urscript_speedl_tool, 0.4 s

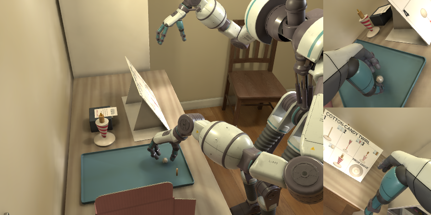R 57 654 1612, 0 100 0, -96 0 -29, 119, tips 21 -14 152, 30 130 154, 6 130 155. L 11 936 972, 1 100 0, 95 -1 -31, 46, tips 21 -25 153, 34 -91 154, 9 -92 155. Base. Camera 1759, 0 57 82, 100 0 0

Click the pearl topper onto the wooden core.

speedl(in_tool([0.000, 0.000, 0.000, 0.00, 0.00, 0.00]), a=5) # right
rq_move(0) # right
set_thumb([0.000, 0.000, 0.000]) # right
set_index([0.000, 0.000, 0.000]) # right
set_middle([0.000, 0.000, 0.000]) # right
speedl(in_tool([0.001, 0.000, 0.033, 0.00, 0.00, 0.00]), a=5) # left
rq_move(156) # left
set_thumb([0.000, 0.000, 0.000]) # left
set_index([0.000, 0.000, 0.000]) # left
set_middle([0.000, 0.000, 0.000]) # left
set_base([0.000, 0.000, 0.000])
